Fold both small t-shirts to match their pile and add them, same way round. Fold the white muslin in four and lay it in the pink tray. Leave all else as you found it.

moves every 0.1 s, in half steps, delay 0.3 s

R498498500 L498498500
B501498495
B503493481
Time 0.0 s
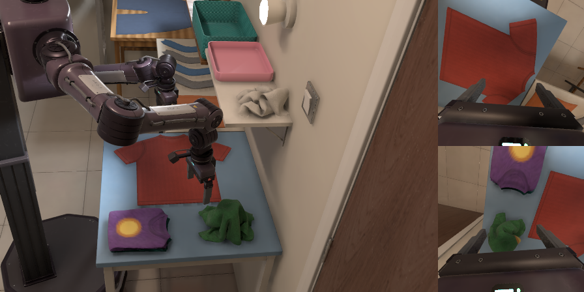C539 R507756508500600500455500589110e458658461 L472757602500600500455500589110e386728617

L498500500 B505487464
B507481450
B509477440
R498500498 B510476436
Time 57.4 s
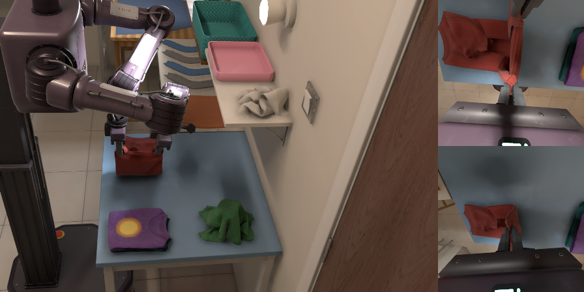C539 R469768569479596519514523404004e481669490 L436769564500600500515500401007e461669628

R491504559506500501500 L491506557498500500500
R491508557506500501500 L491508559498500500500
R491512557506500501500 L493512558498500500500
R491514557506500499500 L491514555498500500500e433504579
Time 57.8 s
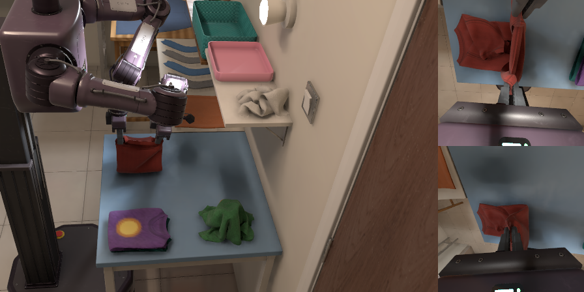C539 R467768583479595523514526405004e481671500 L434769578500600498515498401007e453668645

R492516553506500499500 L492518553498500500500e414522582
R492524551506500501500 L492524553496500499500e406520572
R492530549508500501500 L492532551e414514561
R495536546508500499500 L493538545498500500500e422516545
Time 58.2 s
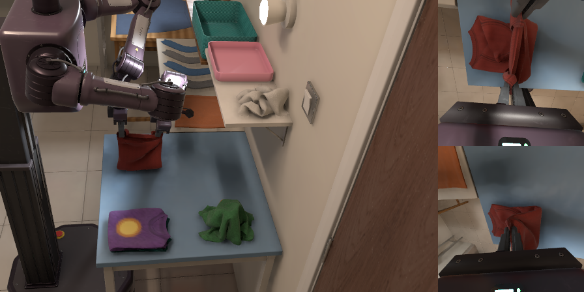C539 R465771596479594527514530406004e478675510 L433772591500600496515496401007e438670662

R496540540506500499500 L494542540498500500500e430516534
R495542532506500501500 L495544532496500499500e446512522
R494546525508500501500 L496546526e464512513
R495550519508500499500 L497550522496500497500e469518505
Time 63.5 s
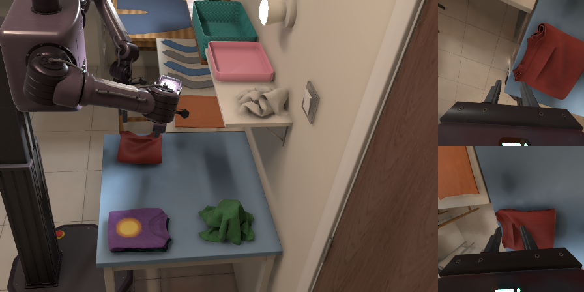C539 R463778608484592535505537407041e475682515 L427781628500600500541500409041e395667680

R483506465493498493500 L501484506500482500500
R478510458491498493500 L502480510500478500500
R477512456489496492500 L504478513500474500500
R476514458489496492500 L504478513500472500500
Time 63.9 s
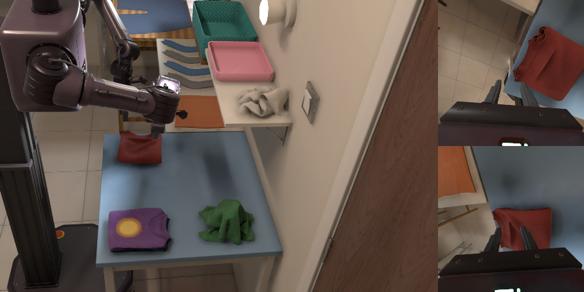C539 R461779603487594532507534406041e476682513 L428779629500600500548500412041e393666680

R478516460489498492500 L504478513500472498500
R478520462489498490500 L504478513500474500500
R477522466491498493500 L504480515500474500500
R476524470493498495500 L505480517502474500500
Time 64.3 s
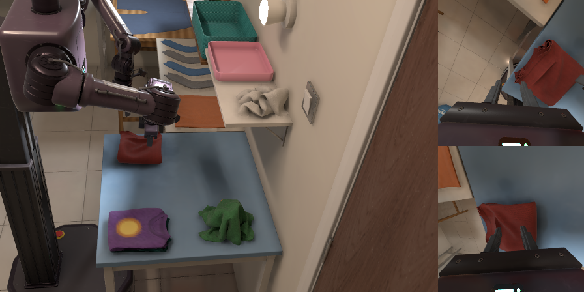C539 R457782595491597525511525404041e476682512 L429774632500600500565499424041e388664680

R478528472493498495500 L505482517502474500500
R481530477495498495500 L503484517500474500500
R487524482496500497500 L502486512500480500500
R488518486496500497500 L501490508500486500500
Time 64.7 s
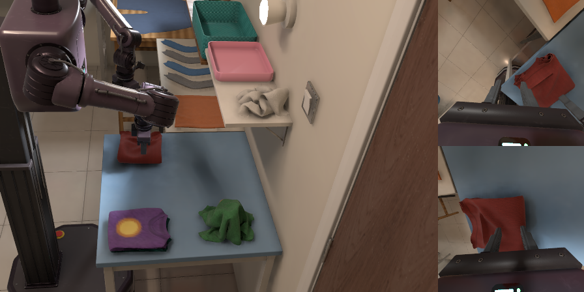C539 R452788588496598518514519403041e475685512 L430770636500600500579500438041e385662680

L502494502
hold
hold
hold
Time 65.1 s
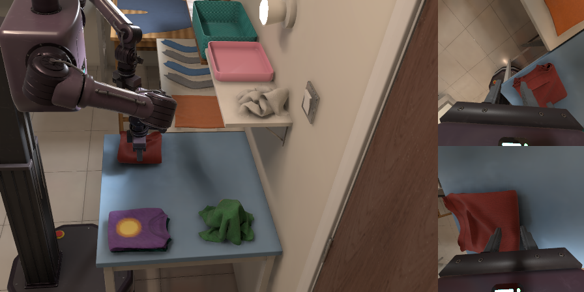C539 R450792585498599516514516402041e474687513 L431768638500600500585500447041e382661680

R498502498
R498508498
R498512500
R498514500
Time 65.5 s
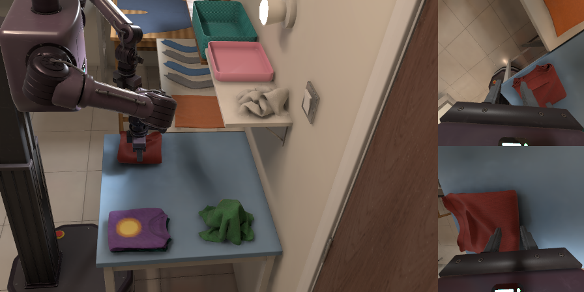C539 R450792585498599516514516402041e474687513 L431768638500600500585500447041e382661680

R498518498
R499518496
R498518498
R498516498e495504509
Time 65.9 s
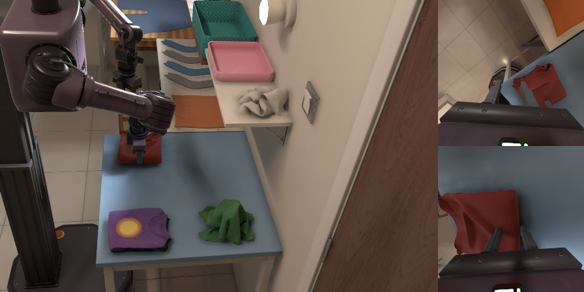C539 R450796586498599516514516402041e473689514 L431768638500600500585500447041e382661680

R498512498
R500508498
hold
R498504498
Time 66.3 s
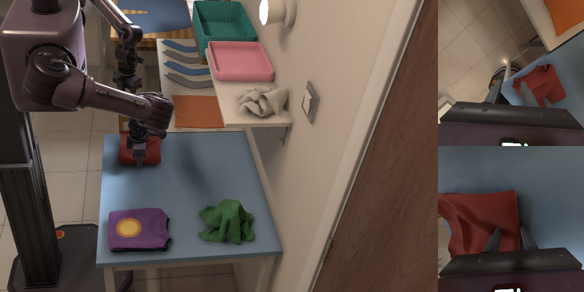C539 R450799586498599516514516402041e472690515 L431768638500600500585500447041e382661680

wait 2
R498504500500500500496
hold
R498504502
R497504504
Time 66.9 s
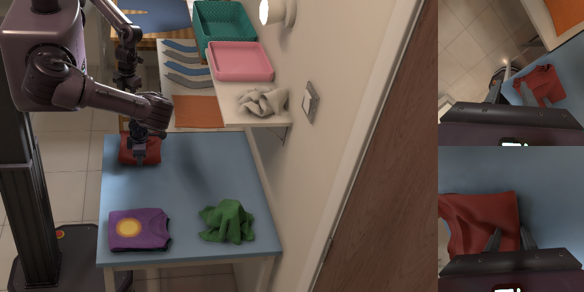C539 R450799586498599515514516402041e472690515 L431768638500600500585500447041e382661680

R497504506
R497502504500500500496
R497502506
R497502504500500500496
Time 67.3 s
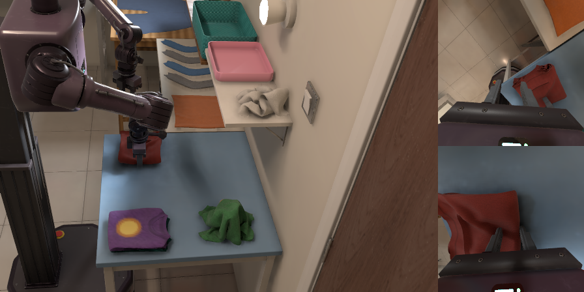C539 R450799586498599515514516402037e471690516 L431768638500600500585500447041e382661680

R498502502
R498502502500500500496
R497502504
R498502502500500500496
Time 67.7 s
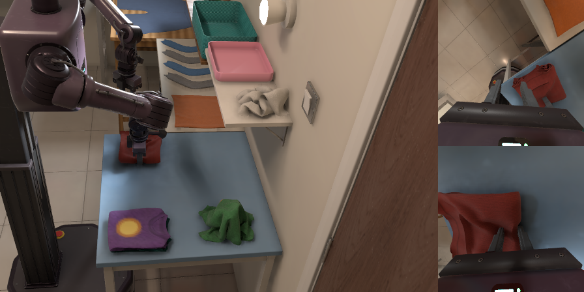C539 R449799588498599516514516402029e471690517 L431768638500600500585500447041e382661680

R498502502
R498504500498500500496
R498502500
R498502498500500500496
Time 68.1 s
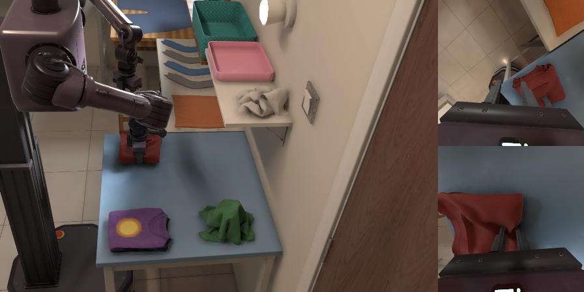C539 R449799589498599516514516402021e471690517 L431768638500600500585500447041e382661680

hold
R499504496500500500496
hold
R499504496498500500497
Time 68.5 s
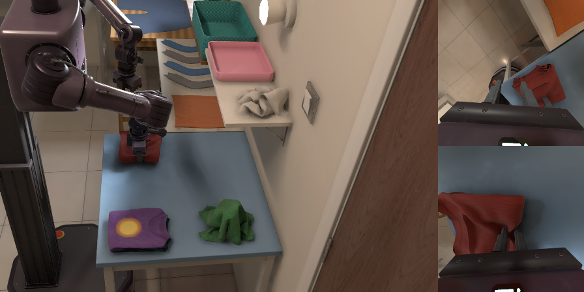C539 R449799589498599516514516402014e471690517 L431768638500600500585500447041e382661680

hold
R501504496498500500497
hold
hold
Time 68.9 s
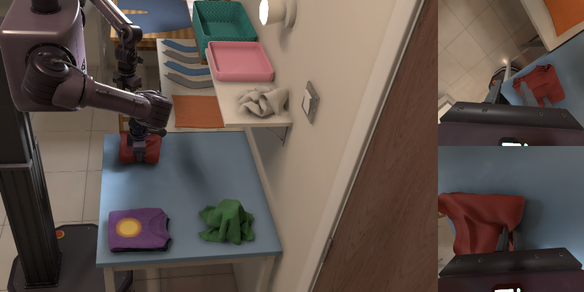C539 R449799589498599516514516402008e470690518 L431768638500600500585500447041e382661680

R500494498
R500480502496500497500
R497462508494500497500
R495446509494500499500
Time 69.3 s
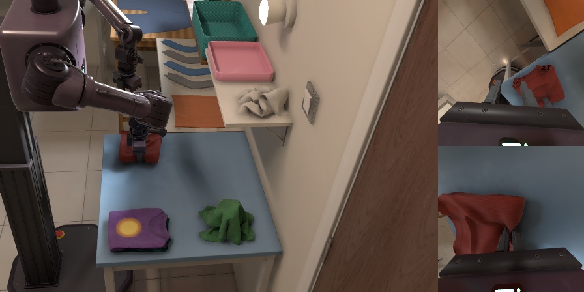C539 R449798589497599516514516402006e471690518 L431768638500600500585500447041e382661680

R497440504494500499500
R498436500496500499500
R499436496496500499500 L498498498
R501436494494500499500
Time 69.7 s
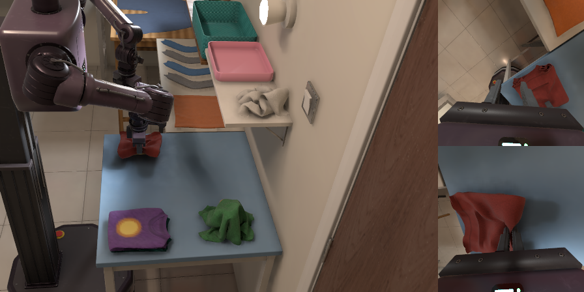C539 R449788591499599511514512402006e472685520 L431768638500600500585500447041e382661680

R501438494e509462509
R501440494496498499500
R502440488494496499500
R503440478494494499500
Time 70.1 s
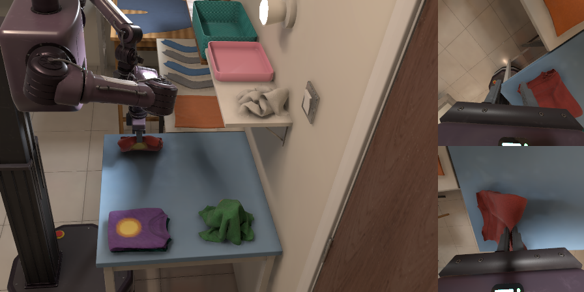C539 R449774590499600508514508401006e474678520 L431768638500600500585500447041e382661680

R505442470494494499500e513446492
R506444462494494499500e513426492
R507448455494494499500e513426482
R507454453496494499500e510432475
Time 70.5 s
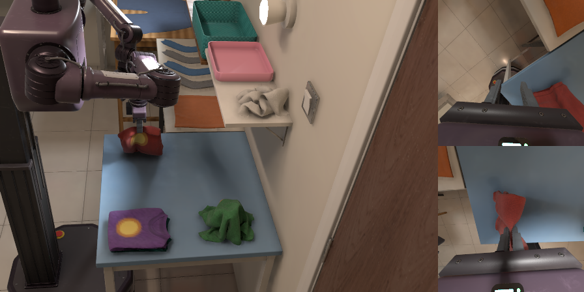C539 R450761587500600505518505402006e477669519 L431768638500600500585500447041e382661680

R510466451496490499500e506438475
R510474449496484499500e504456472
R508480449498478502500e506474462
R510484449498474500500
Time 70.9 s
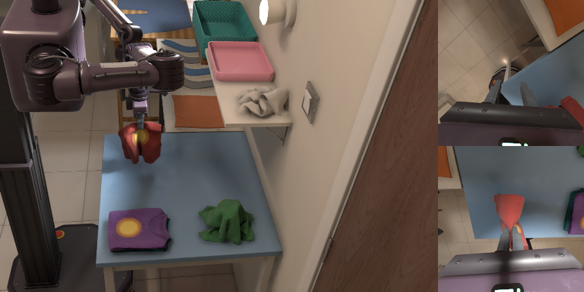C539 R452752577501600502523501403006e479653514 L431768638500600500585500447041e382661680

R511488445500472500500
R511488441500472500500
R512488437500472500500
R512490437500472500500
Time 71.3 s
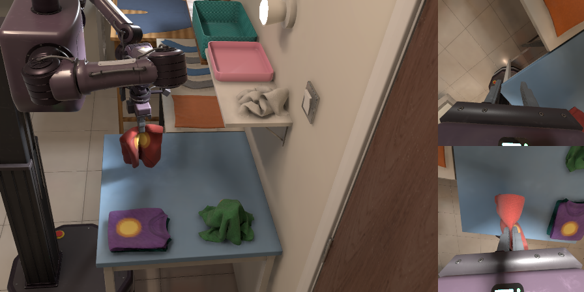C539 R455748566500600500541500409006e481648504 L431768638500600500585500447041e382661680

R512494435500472500500
R512496435498474500500
R510496447498480500500
R506498462500486500500e494502463
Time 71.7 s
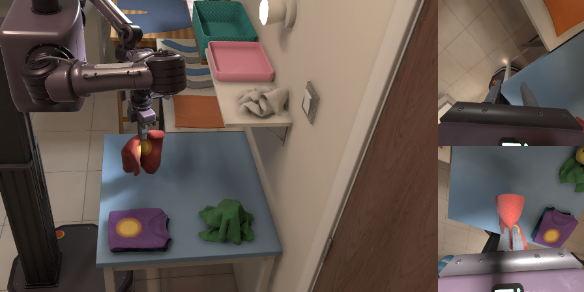C539 R458746552500600501560500420006e481644490 L431768638500600500585500447041e382661680

R503498480500492500500e497506477
hold
hold
hold
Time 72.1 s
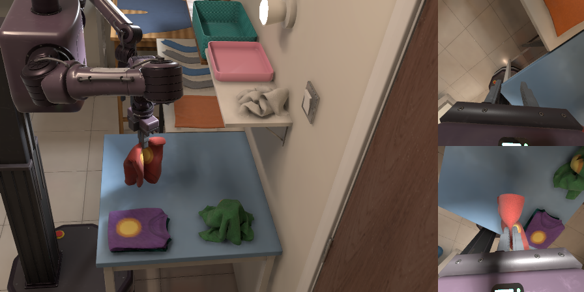C539 R460746544500600500568500427006e480644481 L431768638500600500585500447041e382661680

hold
hold
hold
hold
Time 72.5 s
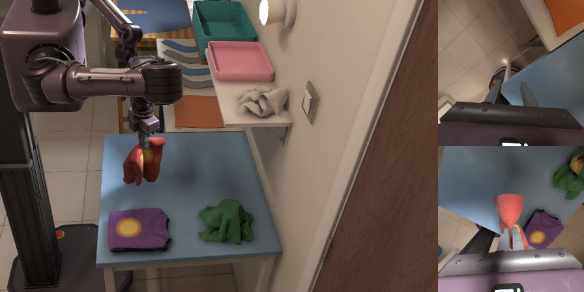C539 R460746544500600500568500427006e480644481 L431768638500600500585500447041e382661680

hold
hold
hold
hold
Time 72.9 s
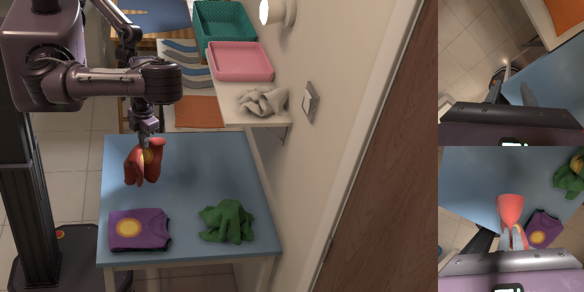C539 R460746544500600500568500427006e480644481 L431768638500600500585500447041e382661680

hold
hold
hold
hold
hold
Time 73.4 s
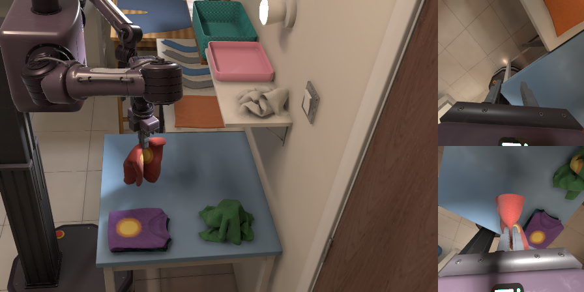C539 R460746544500600500568500427006e480644481 L431768638500600500585500447041e382661680

hold
hold
hold
hold
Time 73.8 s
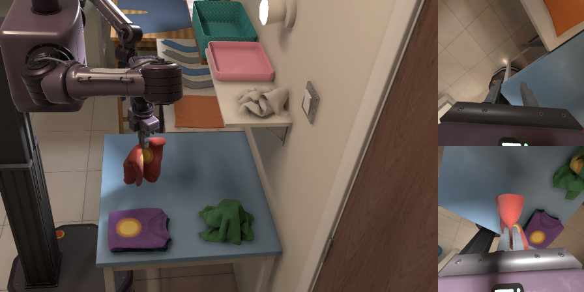C539 R460746544500600500568500427006e480644481 L431768638500600500585500447041e382661680

hold
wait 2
B497500500
B485500500
B469500500
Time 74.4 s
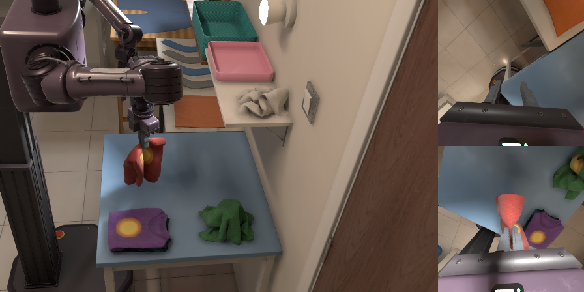C539 R460746544500600500568500427006e480644481 L431768638500600500585500447041e382661680

B456500501
B451500501
B453500501
B463500500
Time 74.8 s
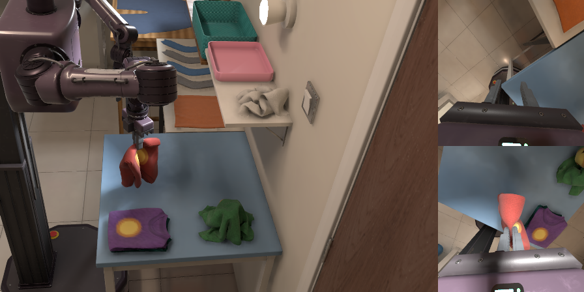C539 R449746542500600500568500427006e468644479 L420768636500600500585500447041e369661678

B478500500
hold
hold
hold
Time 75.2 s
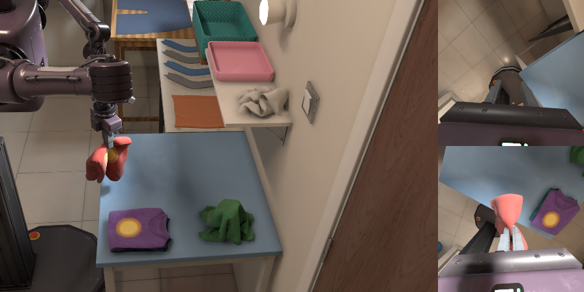C539 R430745539501600500569499427006e452644477 L401768634501600500585499447041e354661676

hold
hold
hold
hold
